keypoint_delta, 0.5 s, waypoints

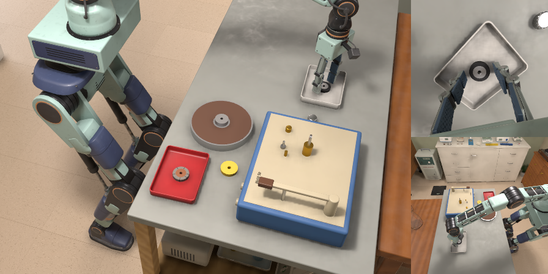R 376 1012 1126, 0 100 0, -74 0 -68, 60. Base. Camera 1822, 1 75 66, 100 -1 0

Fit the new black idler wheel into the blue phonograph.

R500500500483500484517500515 B500500500
